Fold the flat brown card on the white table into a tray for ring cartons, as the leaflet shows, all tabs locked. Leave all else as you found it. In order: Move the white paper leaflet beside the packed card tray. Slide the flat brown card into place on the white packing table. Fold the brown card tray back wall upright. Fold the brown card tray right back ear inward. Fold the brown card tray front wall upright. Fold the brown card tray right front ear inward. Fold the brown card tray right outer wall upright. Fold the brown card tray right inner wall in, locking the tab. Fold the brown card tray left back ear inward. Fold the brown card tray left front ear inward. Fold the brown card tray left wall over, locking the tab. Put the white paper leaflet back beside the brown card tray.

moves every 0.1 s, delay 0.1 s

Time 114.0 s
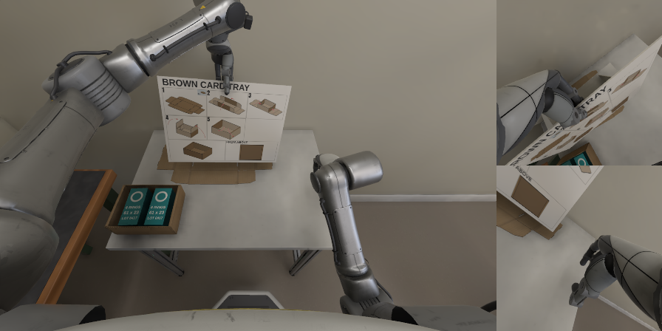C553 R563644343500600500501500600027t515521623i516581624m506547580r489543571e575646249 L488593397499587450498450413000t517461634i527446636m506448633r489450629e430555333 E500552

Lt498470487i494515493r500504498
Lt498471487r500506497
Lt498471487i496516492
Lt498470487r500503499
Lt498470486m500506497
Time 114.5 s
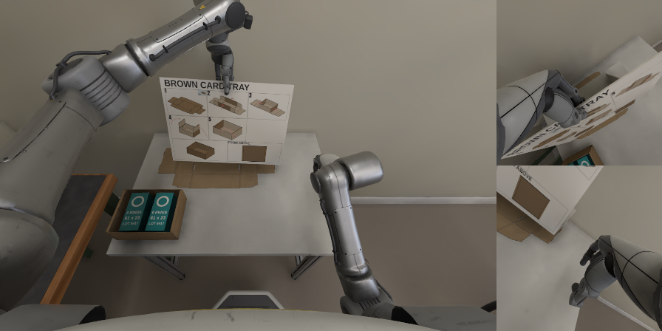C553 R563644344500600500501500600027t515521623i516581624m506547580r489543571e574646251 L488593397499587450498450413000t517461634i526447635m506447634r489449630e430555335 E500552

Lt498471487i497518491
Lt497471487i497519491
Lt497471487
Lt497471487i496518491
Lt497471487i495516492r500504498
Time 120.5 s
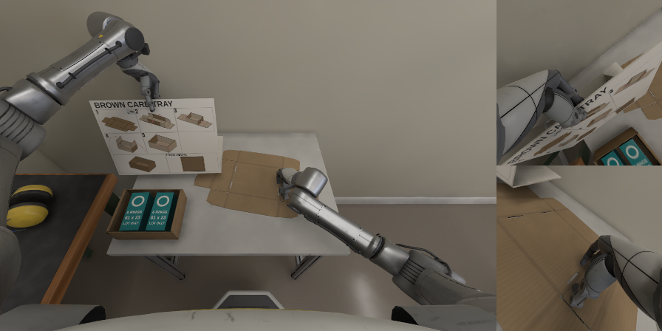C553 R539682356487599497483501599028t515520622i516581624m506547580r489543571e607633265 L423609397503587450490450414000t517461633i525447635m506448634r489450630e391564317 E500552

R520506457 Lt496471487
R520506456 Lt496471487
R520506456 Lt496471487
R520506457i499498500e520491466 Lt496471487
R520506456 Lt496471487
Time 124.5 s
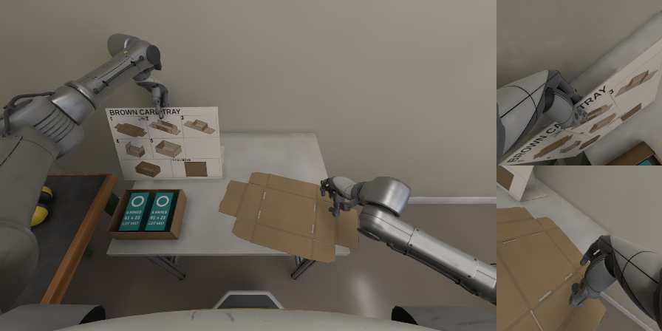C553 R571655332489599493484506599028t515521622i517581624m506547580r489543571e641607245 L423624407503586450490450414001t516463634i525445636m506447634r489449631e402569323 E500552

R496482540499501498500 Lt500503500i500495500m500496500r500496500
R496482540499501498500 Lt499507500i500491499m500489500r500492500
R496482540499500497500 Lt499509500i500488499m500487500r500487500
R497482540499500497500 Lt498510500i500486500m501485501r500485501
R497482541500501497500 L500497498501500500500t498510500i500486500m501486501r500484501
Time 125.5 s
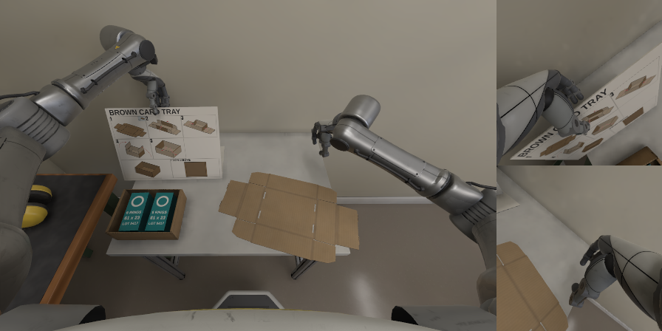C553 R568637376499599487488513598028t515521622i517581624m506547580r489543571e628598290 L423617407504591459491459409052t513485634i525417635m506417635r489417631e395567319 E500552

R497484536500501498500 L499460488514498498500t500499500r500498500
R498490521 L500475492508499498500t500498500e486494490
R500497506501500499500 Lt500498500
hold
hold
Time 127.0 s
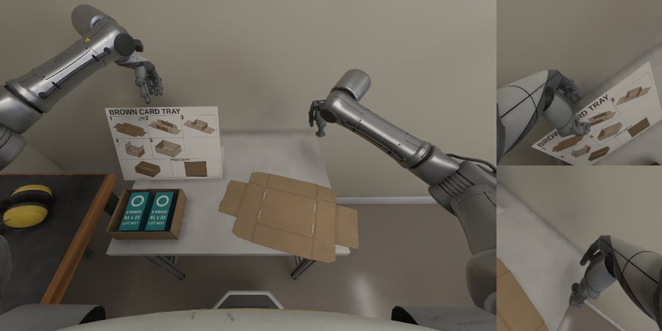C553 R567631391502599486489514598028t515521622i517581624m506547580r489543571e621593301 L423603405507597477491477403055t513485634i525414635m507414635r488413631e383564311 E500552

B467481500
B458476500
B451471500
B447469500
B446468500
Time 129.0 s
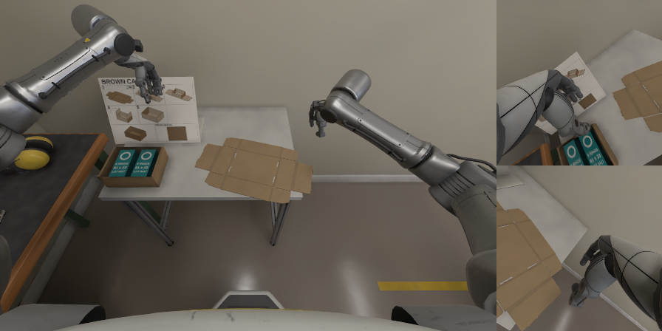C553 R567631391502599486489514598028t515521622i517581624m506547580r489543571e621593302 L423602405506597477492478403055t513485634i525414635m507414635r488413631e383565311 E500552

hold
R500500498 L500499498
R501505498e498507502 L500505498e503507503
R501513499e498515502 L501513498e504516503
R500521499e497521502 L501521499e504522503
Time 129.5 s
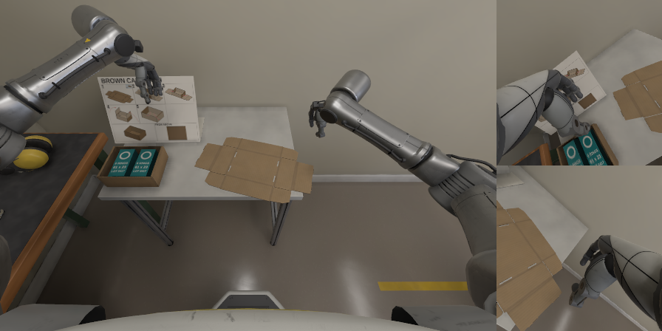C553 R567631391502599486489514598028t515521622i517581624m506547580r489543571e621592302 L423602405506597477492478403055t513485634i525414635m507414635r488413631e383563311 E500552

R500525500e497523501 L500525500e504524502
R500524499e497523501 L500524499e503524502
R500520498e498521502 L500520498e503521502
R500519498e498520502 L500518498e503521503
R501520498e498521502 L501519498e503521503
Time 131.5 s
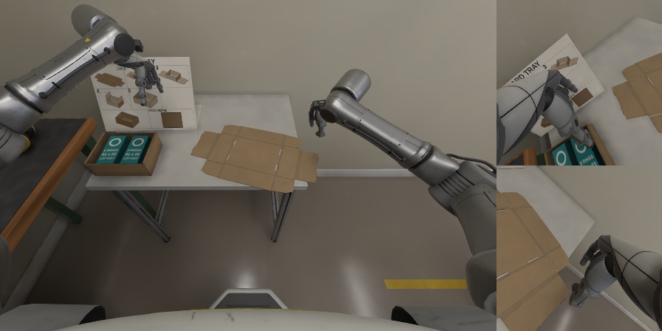C553 R567631391502599486489514598028t515521622i517581624m506547580r489543571e621593302 L423602405506597477492478403072t509509633i518388634m506453586r489456578e383565311 E500552

Lt500501500m500500495r500500496
R503500498500501500500 L509505502501502500500t501494501i499503501
R507501496500504500500 L525515508502505501500t501490501i499506501r500500499
R508501496500505500500 L537523512502507502500t502488500i500510501
R505501497 L540525513503508502500t502490500i500510501
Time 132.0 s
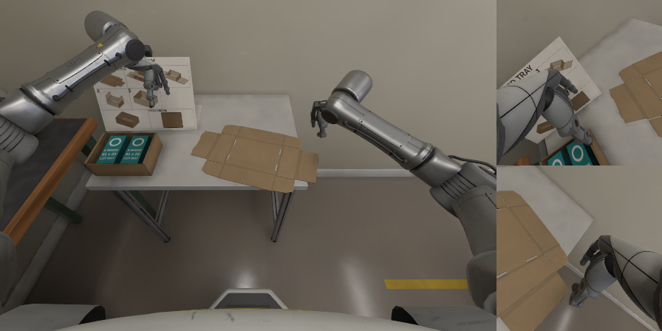C553 R569631390501599486493514599028t515521622i517581624m506547580r489543571e622593301 L430607408504597478487479403063t510502634i516393635m506453581r489456571e386567313 E500552

L539526512503508502500t502491498i500510500
L538526512503508502500t502490495i500510497
L539526512504508501500t503490492i500510494
L539525513504508501500t503490490i500510491
L539525513504508502500t501496495i500509491
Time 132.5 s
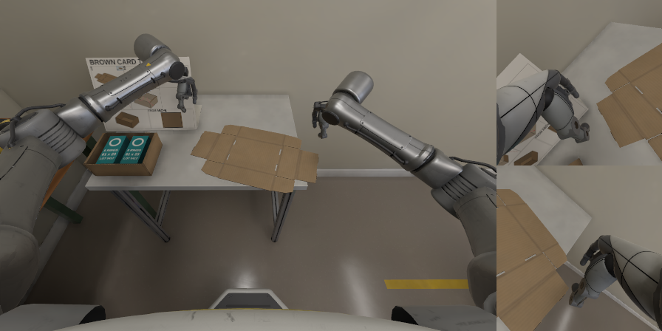C553 R569631390501599486494514599028t515521622i517581624m506547580r489543571e622594300 L451621415499598482473483405038t513486628i516410631m506453580r489457571e401574321 E500552

L539525513504508502500t501497496i500504495
L530520509503506501500i500504497
L514509503
Lt500499500
Lt500498500
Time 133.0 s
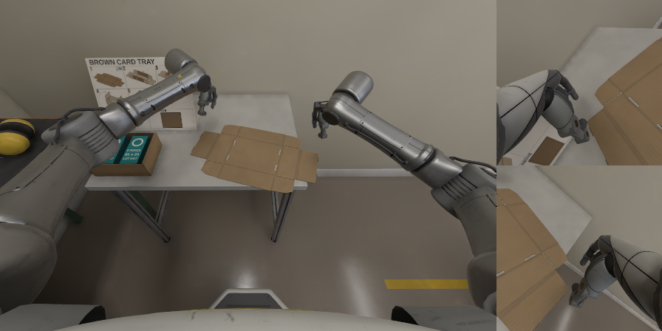C553 R569631390501599486494514599028t515521622i517581624m506547580r489543571e621594300 L465631420495599486464485408029t514482622i516419624m506453580r489457571e416579326 E500552

Lt500498502i501504499m500500499r500500499
Lt500499500i500501500m501500500r501500500
Li500501500r501500500
R500500500 Lt500499499i499498500r500500501
Lr499500500
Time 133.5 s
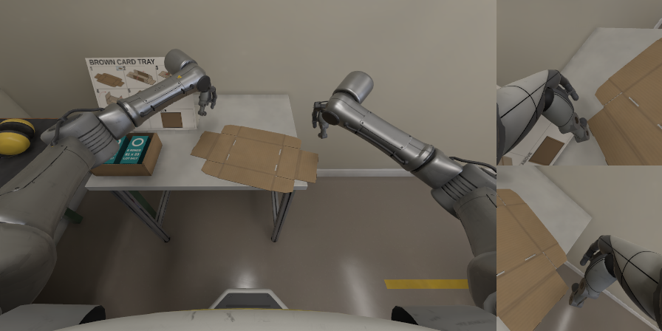C553 R569631390501599486494514599028t515521622i517581624m506547580r489543571e622594300 L465631420495599487464486408026t515480623i517421623m507453580r490457571e415579326 E500552

Li500499500m499500500
hold
hold
R498520501498500500500 L501520499498500501500
R496541503497500500500 L503541499497500501500e522511503
R495549503498499500500 L504549499498500501500
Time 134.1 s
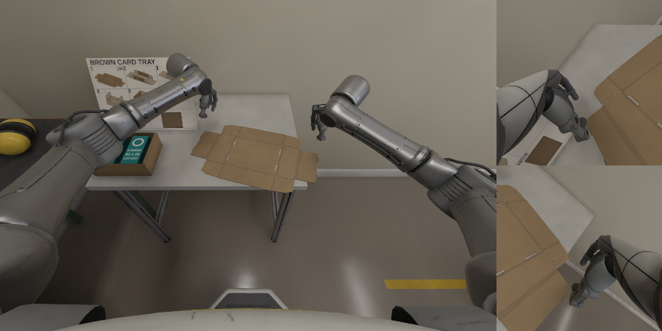C553 R569638391501599484494516599028t515521622i517581624m506547580r489543571e621595301 L465637421494599485464484408026t515479622i517420623m506453580r489457571e417580326 E500552

R495545501 L503545498
R496537498500500500500 L502537496
R497528498 L502527496
R498520498 L501520497
R499515498 L500515497
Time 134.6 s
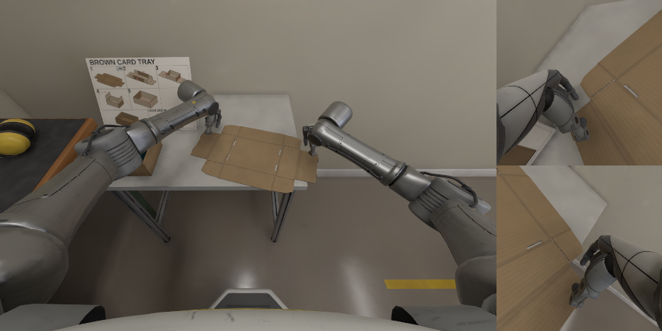C553 R567658391501598482494518598028t515521622i517581624m506547580r489543571e614604298 L466658420493598483464482408026t515479622i517420623m506453580r489457571e426589325 E500552

R498510499 L501511497
R498507500 L501507498
R499503499
R499501499 L500504497
Li499497502
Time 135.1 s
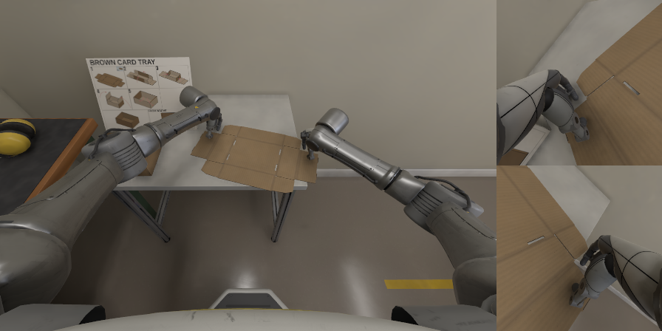C553 R567663391501598482494518598027t515521622i517581624m506547580r489543571e613607298 L467662420494599485464483408025t515479622i517421622m506453580r489457571e428591324 E500552

hold
R499499499 L500503496i499496503
R496497499 L503501494
R493495498 L505499491i499495503
R491495496 L506499490
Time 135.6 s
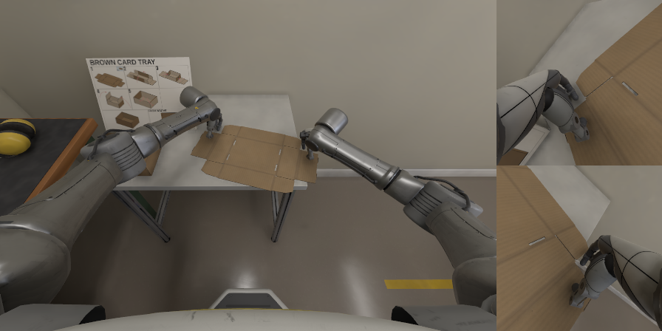C553 R566662391501598482494518598028t515520622i517581624m506547580r489543571e612607298 L468661420494599485464484408026t515479622i517420623m506453580r489457571e427591324 E500552

R491497495 L504500488
R493499492500498500500 L498501479
R494499489500495500500 L492502471
R494499488500494500500 L488502468e469508485
R493500489500494500500 L488502468i500501500e471505486
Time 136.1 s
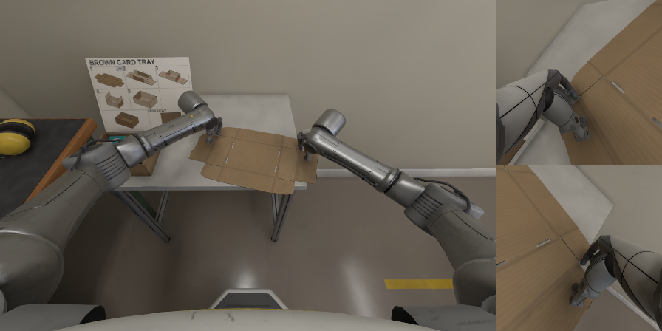C553 R562661387502598483490517598028t515520622i516582624m506547580r489543571e613607297 L467661410494599485464484408028t515479622i516416625m506453580r489457571e417595319 E500552

R491501489500493500500e504498499 L488502468498499500500
R489501488499492501500i501495499 L488502468i500502500
R486501487499492501500i501493499 L489502469i500502500
R484502486499491501500i502491499 L488502469i500502500
R481503485498490501500i502490498 L488501468i500502500
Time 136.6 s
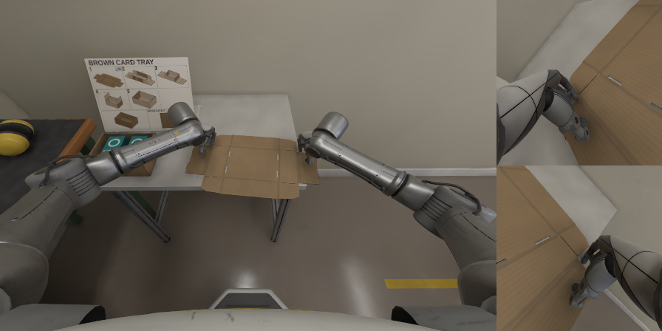C553 R562660383504599485482516597030t515521622i515586624m506547580r489543571e615606295 L461661394493599485465484408027t515479622i516418624m506453580r489457571e401598310 E500552

R486502487498491500500i501493499 L488501468
R493500490499492500500 L490501469499499500500
R496500491500493501500 L493501471i500501500
R497500493i500501500 L495500478
R498500495499498500500i500502501 L497500487
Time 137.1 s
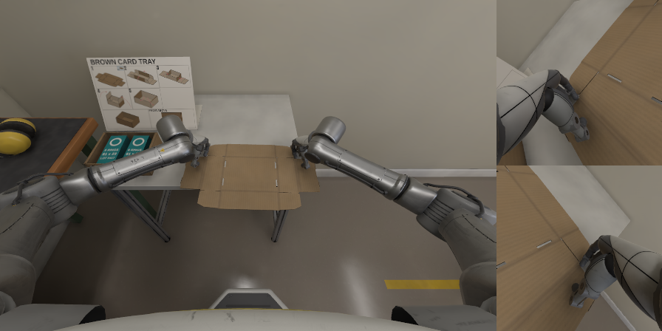C553 R556661378505599484468517593025t515520622i517576623m506547580r489543571e618607294 L457661379494599485466484407026t515479622i517420624m506453580r489457571e390601300 E500552

Ri500503501 L498500494
Ri499503501
Ri499504501 L500500499499500500500
Ri499505501 Li500499500
R501498499i499505501 L500499499500501500500
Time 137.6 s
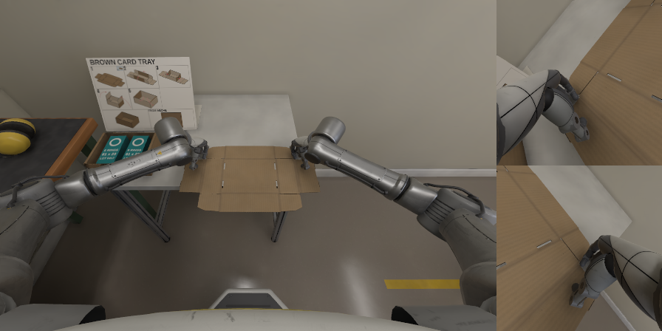C553 R556661377506598483467518593026t515520622i517577623m506547580r489543571e618606294 L456661377494599484466483408026t515479622i517420623m506453580r489457571e389601298 E500552

R502490501i499505501 L498491499502506499500
R500483505498500499500i499504501 L498482497503512498500
R486484517495500498500i500500501 L509483482504516498500
R470491530493500497500i500499500 L522490466504517498500
R462495536491500497500i500498500 L528494459503518498500
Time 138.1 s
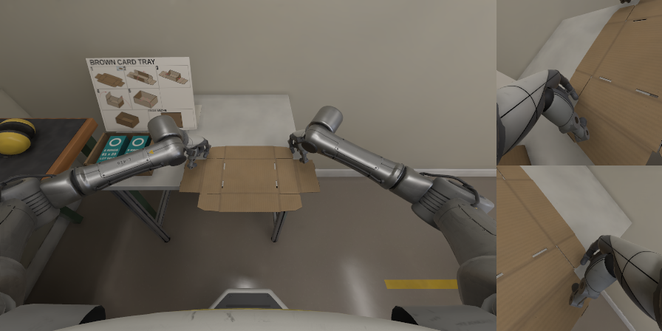C553 R552656382507597478467523592028t515521622i516582624m506547580r489543571e615603299 L459655372493599490449488415026t515479622i517419623m506453580r489457571e384598297 E500552

R459496535492500497500i500499499 L531495458501519498500e496498496
R460498530493500497500 L532497458501519498500e499499499
R463501524495500497500 L532496458501518498500
R469507514498500498500 L532498458501518498500
R478511505 L532499459501519498500
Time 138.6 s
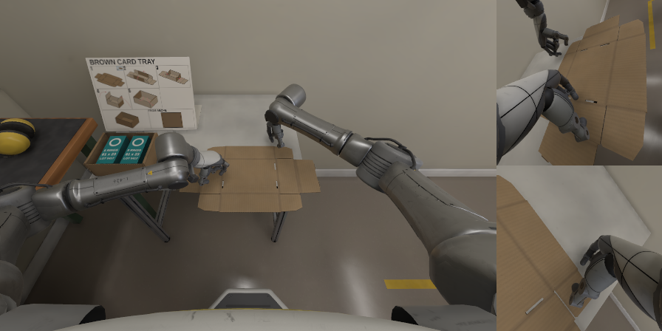C553 R532656398512593464469538587028t515521622i517581623m506547580r489543571e586595319 L476654350494600496423493437026t515479622i517419623m506453580r489457571e382599293 E500552

R489509500 L531501461500519498500
L529504464500519498500
L525509471500519497500
L521512478500518497500
L514515486500516498500
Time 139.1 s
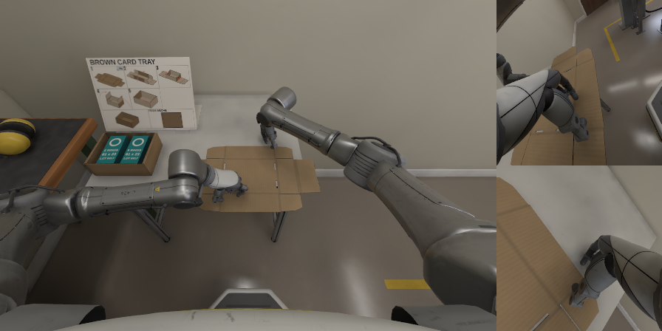C553 R528659399513593465469538587028t515521622i517581623m506547580r489543571e579596321 L490656333497600500405497468026t515479622i517419623m506453580r489457571e385602294 E500552

L508517492500514498500
L503517496500510498500
R501499498 L501515498500506499500
R501499491 L500509499
R500499484
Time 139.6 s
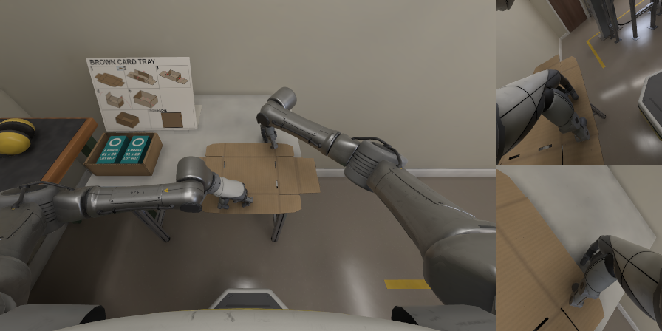C553 R528659398513593465469537587028t515521622i517581623m506547580r489543571e579596321 L493665330500600500401500487026t515479622i517420623m506453580r489457571e388602296 E500552

R500500480
R501500482 L501498500
R501499488 L501485509
L502474520
L504477534503501502500
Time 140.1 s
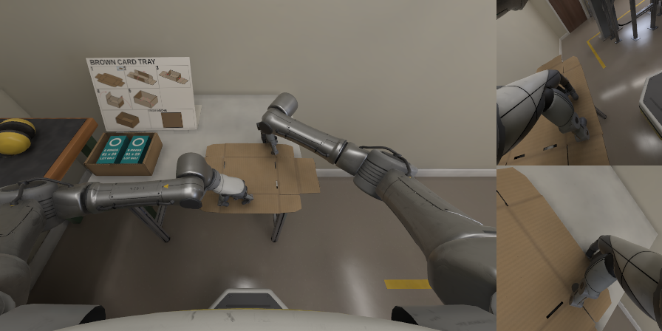C553 R528659391513593465469537588028t515521622i517581623m506547580r489543571e585600317 L493661333500600500401500486026t515479622i517419623m506453580r489457571e388600298 E500552

L505487544507501503500
R500499499 L505494548509500503500
L504499547509500503500
L504505539508500503500
L503510527506500501500
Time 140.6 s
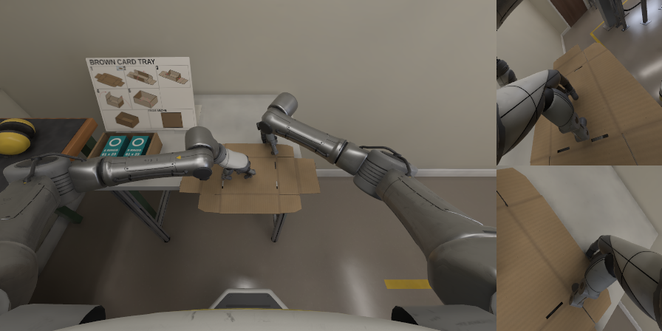C553 R528660391513593465469537587028t515521622i517581623m506547580r489543571e585600317 L495657357495599512401497487026t515479622i517419623m506453580r489457571e395593309 E500552

L501513514504500500500
L500514503
L500513499
R500497499i500499500 L499515498
R501489495503499501500i500498500 L498514498
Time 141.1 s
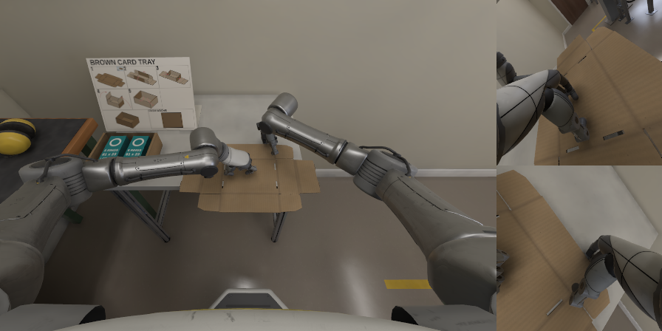C553 R528660391513593465469537587028t515521622i516582624m506547580r489543571e585600318 L497662363496598517401498487026t515480622i517421621m506453580r489457571e399596311 E500552

R501480490505498502500 Li499497503
R501477484506498503500i501496499e524500492 Li499496504
R501479481506498503500i501494499 Li499496505
R501483478505498502500i501493499 Lt500498502i499495505
R501488475504498502500i501492498
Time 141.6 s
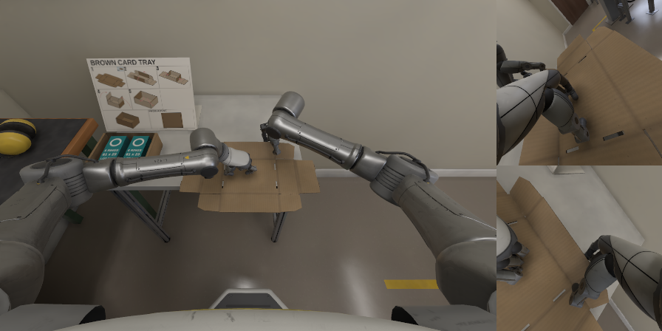C553 R528650385510596475465527590030t515521622i516585625m506547580r489543571e595600314 L497662364496598518401498487027t515481621i517422621m506453580r489457571e399596311 E500552

R501493473504497502500i501491498 Li498494505
R501498472504497502500 Lt500498502i498493506
R500504473502498502500i501491498 Lt500498502
R501508478501500501500i501492498 Li498492506
R504503496 Lt500497501i498491505
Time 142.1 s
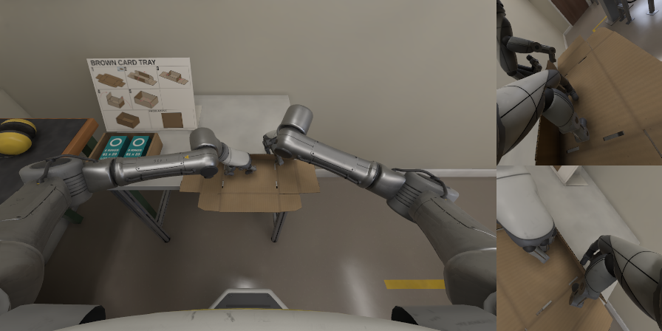C552 R528649371508598482461519590028t515520622i516581624m506547580r489543571e604606306 L497662364496598518401499487026t515480622i517422623m506453580r489457571e399596311 E500552

R509496515498500499500i501494498 Li498490505
R516497526497499499500
R521501529497500499500 Li498489505
R528505526497500499500i500499500
R532508519i500501501 Li498488505
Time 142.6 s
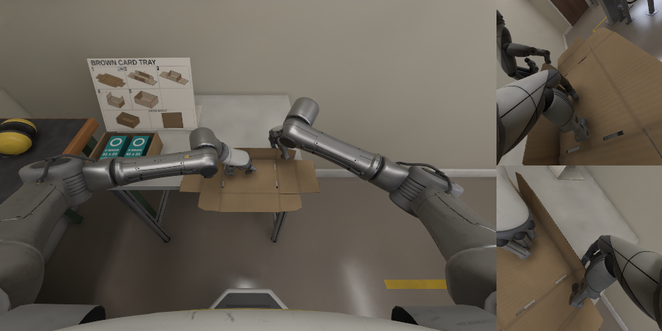C552 R536649380509597479461523589025t515520622i517576622m506547580r489543571e605603308 L497662364497598518401499488026t515480623i517422623m506453580r489457571e399596311 E500552

R531509506499500500500i500502501
R527507491i499502501 Li498487505
R513500476503501501500i499502501
R497495466505500502500i499502501 Li498486505
R482494467506500503500i500501500e509511484
